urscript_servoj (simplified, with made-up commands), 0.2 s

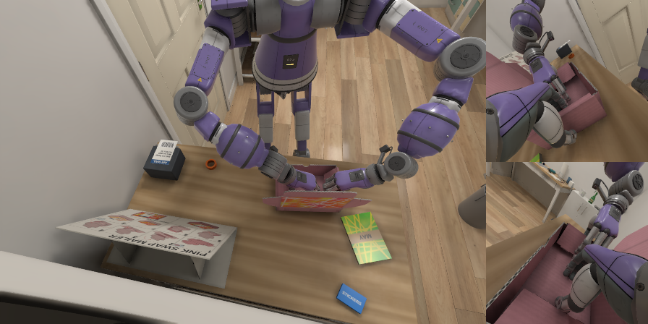R joints 91 28 -107 88 95 -30 -35, 440 10 17, 1 0 -100, 9 100 0, 41, tips 16 18 124, 21 73 125, 4 74 125, -13 75 121. L joints 101 43 -123 82 -27 38 80, 451 129 34, -1 -15 -99, 4 99 -15, 37, tips 15 -26 123, 21 -78 125, 4 -79 125, -12 -78 122. Torso joints 479. Base. Camera 813 -128 828, -53 -8 -84, 1 99 -10
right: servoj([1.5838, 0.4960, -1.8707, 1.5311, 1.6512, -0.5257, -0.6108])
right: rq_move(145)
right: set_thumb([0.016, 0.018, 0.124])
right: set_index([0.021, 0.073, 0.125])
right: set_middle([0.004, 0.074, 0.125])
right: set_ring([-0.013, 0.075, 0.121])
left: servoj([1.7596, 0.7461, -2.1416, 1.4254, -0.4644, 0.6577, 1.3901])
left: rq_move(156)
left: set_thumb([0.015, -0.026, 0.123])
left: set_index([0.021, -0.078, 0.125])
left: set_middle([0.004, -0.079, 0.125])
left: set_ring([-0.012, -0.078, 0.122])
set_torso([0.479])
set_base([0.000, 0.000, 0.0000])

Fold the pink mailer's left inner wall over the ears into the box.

right: servoj([1.5863, 0.5063, -1.8686, 1.5459, 1.6490, -0.5295, -0.6085])
right: rq_move(150)
right: set_thumb([0.015, 0.020, 0.124])
right: set_index([0.021, 0.074, 0.125])
right: set_middle([0.004, 0.074, 0.126])
left: servoj([1.7563, 0.7449, -2.1476, 1.4111, -0.4691, 0.6604, 1.3895])
left: rq_move(196)
left: set_index([0.021, -0.071, 0.125])
left: set_middle([0.004, -0.075, 0.125])
left: set_ring([-0.012, -0.076, 0.122])
set_torso([0.478])
set_base([0.000, 0.000, 0.0003])
